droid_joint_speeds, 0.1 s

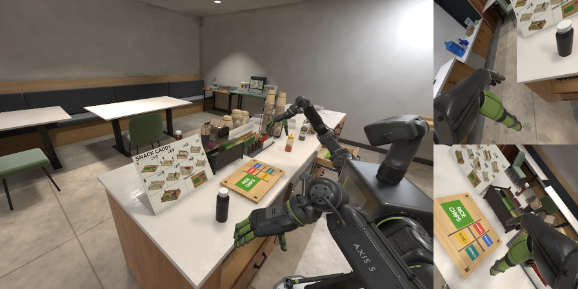R joints 42 90 6 104 93 -100 15, 354 -469 492, 0 0 -100, 100 0 0, 96, tips 15 -12 123, 21 106 124, 4 106 125, -13 107 122, -28 104 102. L joints 113 70 -77 120 86 -92 48, 418 287 453, 0 1 -100, -100 1 0, 96, tips 15 12 123, 21 -106 124, 4 -106 125, -13 -107 122, -28 -104 102. Torso joints 403. Base. Camera 465 639 888, 22 -88 -43, -97 -26 4

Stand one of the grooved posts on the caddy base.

[-0.04, 0.10, -0.03, 0.02, 0.07, 0.09, 0.02, 0.00, 0.000, 0.000, 0.000, 0.000, 0.000, 0.000, 0.000, 0.000, 0.000, 0.000, 0.000, 0.000, 0.000, 0.000, 0.000, 0.00, 0.03, 0.00, 0.00, 0.00, 0.01, -0.02, 0.00, 0.000, 0.000, 0.000, 0.000, 0.000, 0.000, 0.000, 0.000, 0.000, 0.000, 0.000, 0.000, 0.000, 0.000, 0.000, 0.000, -0.048, -0.234, 0.09]
